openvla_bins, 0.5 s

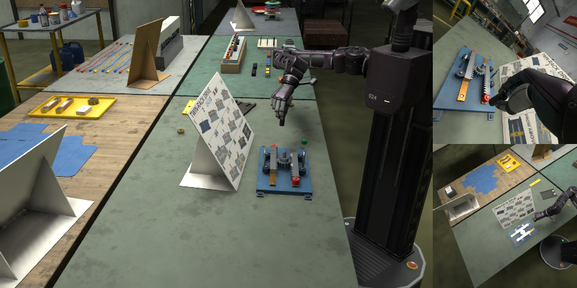R 241 -103 1481, -10 94 32, -57 21 -79, 12, tips 13 26 104, 20 52 105, 5 49 105, -8 34 53, -18 33 48. Base. Camera 739, -2 -89 -46

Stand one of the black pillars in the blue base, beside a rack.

120 135 116 128 123 125 0 128 128 128 128 128 128 128 128 128 128 128 128 128 128 128 128 128 128
